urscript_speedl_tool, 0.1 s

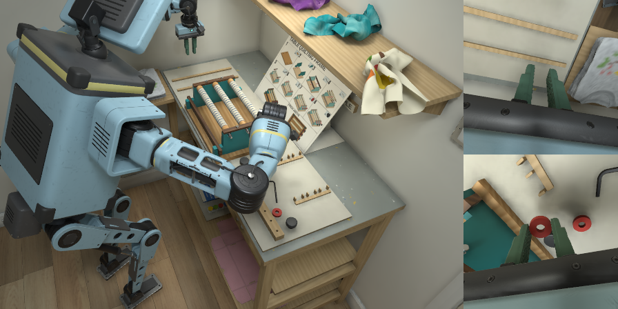R 132 916 918, -8 98 20, 3 20 -98, 30. L -153 821 1430, -1 100 0, -91 -1 -41, 20. Base. Camera 992, 2 71 70, 100 -3 0

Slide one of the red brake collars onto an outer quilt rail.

speedl(in_tool([0.017, -0.035, -0.017, 0.67, -0.17, -0.98]), a=5) # right
rq_move(255) # right
speedl(in_tool([0.000, 0.000, 0.000, 0.00, 0.00, 0.00]), a=5) # left
rq_move(210) # left
set_base([0.000, 0.000, 0.00])
